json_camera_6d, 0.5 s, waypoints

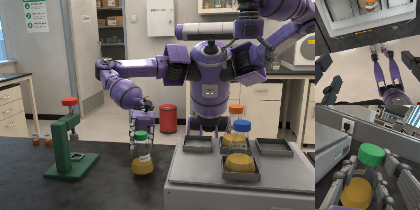R -56 127 910, -1 44 -90, -100 -4 -2, 44. L 308 -128 935, 3 96 27, -98 -2 19, 128. Camera 1390, -3 -96 -27
{"right": {"position": [-0.056, 0.127, 0.910], "rotation": [0.046, -0.898, -0.438, -0.999, -0.044, -0.016], "gripper": 0.044}, "left": {"position": [0.308, -0.128, 0.935], "rotation": [-0.184, 0.274, -0.944, -0.982, -0.022, 0.185], "gripper": 0.128}}

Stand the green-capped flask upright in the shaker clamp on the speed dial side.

{"right": {"position": [-0.016, 0.034, 0.882], "rotation": [0.065, -0.902, -0.427, -0.993, -0.014, -0.121], "gripper": 0.036}, "left": {"position": [0.308, -0.128, 0.935], "rotation": [-0.184, 0.273, -0.944, -0.982, -0.023, 0.185], "gripper": 0.128}}
